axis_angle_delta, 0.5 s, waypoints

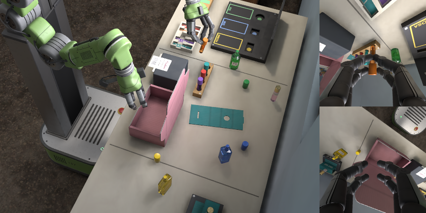R 438 -249 1025, 24 0 -97, -51 85 -13, 20, tips 18 -18 147, 18 18 147, -18 18 147, -18 -18 147. L 534 180 925, 45 -45 -77, 65 76 -6, 0, tips 18 7 146, 18 -7 146, -18 -17 147, -18 17 147. Base. Camera 763 -905 2094, -20 51 -83, 93 36 0

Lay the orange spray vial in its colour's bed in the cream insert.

right position: 0.1 0.0 0.0; gripper: 2.0; index: 0.0 0.0 0.0; middle: 0.0 0.0 0.0; ring: 0.0 -0.1 0.0
left position: -3.0 6.0 -0.9; rotation: 0.35 0.83 0.43 37.3; gripper: 0.0; thumb: 0.0 -0.2 -0.1; index: 0.0 0.3 -0.2; middle: 0.0 0.5 -0.2; ring: 0.0 -0.5 -0.2
base: 0.0 0.0 0.0
